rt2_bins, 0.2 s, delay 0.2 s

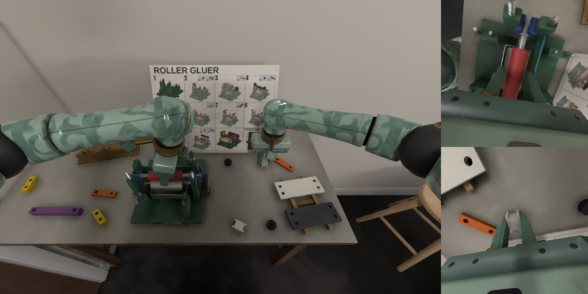R 554 -154 20, 0 0 -100, 0 100 0, 21. L 446 150 102, -1 26 -96, 100 0 0, 38. Base. Head 0 49. Camera 167 0 535, 66 0 -75, 0 -100 0

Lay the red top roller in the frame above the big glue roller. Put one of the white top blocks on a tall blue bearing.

0 118 149 153 128 128 128 255 123 140 145 123 122 151 167 128 128 128 128 128
